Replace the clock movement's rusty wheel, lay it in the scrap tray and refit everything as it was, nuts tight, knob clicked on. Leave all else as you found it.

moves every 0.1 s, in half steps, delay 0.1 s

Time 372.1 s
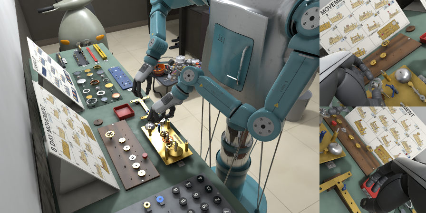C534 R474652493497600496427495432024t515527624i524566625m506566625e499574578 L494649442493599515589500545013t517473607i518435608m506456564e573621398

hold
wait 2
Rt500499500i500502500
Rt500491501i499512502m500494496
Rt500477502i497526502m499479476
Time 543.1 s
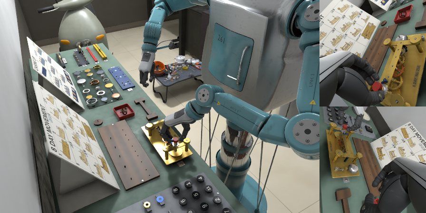C534 R481636487501600500461500408009t518530606i517565608m506544574e504578580 L507651417500600500599500486025t515472624i524433625m506432625e580598359

L500494500
L500486500
L501474498
L506464495500502500500e499478484
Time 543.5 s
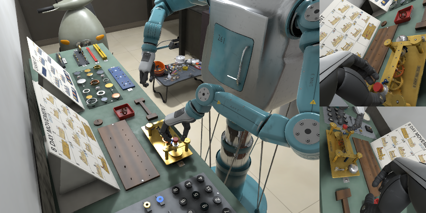C534 R481636487501600500461500408009t518530606i517565608m506544574e504578580 L507649417500600500599500486030t515476625i524431626m506431625e579597358

L520462482500510500500e513464470
L538468466500522500500
L553476452500532500500
L559484446500536500500
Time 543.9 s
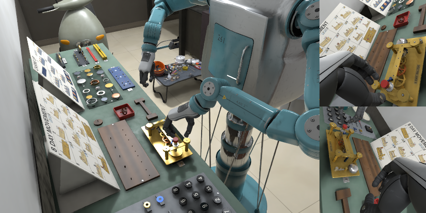C534 R481636487501600500461500408009t518530606i517565608m506544574e504578580 L511642414500600500598500479030t515476625i524431626m506431625e583590353

L562490446501536498500
L560490445501536498500
L557490447500534500500
L550492452500530500500
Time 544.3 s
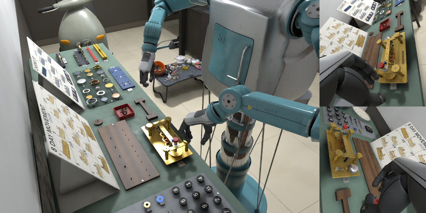C534 R481636487501600500461500408009t518530606i517565608m506544574e504578580 L524639402500600500589500454030t515476625i524431626m506431625e599577344

L536494466500520500500
L516498484500510500500
hold
L500500500
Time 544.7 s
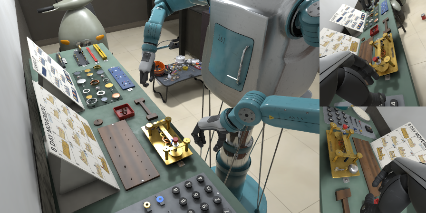C534 R481636487501600500461500408009t518530606i517565608m506544574e504578580 L532638395499600500581501441030t515476625i524431626m506431625e609569342

hold
hold
hold
hold
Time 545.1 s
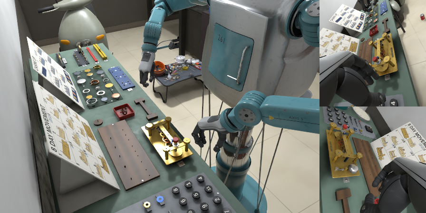C534 R481636487501600500461500408009t518530606i517565608m506544574e504578580 L532638395500600500580500441030t515476625i524431626m506431625e608569342

hold
hold
hold
hold
